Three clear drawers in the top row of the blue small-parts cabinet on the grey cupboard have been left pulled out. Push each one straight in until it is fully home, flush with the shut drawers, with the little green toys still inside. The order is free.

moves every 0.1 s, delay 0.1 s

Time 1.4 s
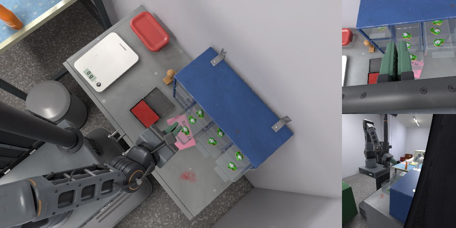C578 R508692276563547562570501428000e416610230

R529517459496504504500
R530519460496504504500
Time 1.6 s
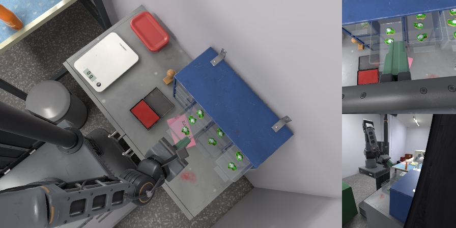C578 R512695269563550559568501427000e419611230

R530521461497503504500
R529523462497503503500
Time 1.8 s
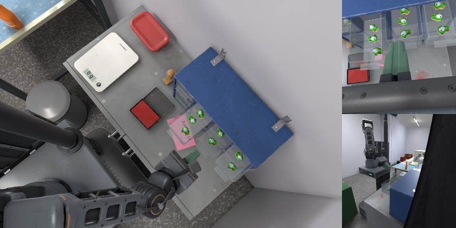C578 R519699260563554556566501425000e425612229

R528525464498502502500
R527527465498502502500
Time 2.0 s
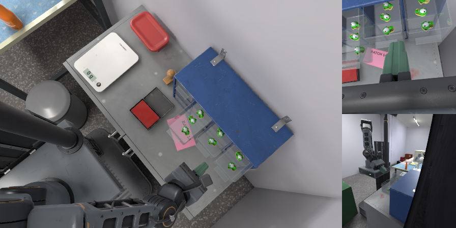C578 R525704252562556554565501424000e433615227

R523524471498501501500
R516518480
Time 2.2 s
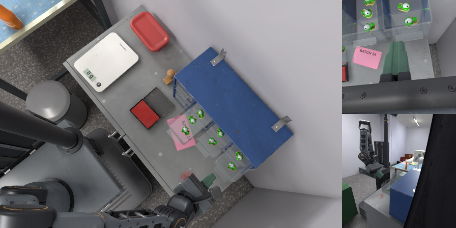C578 R531710245562558553564501424000e440618225

R508511490
R503504496
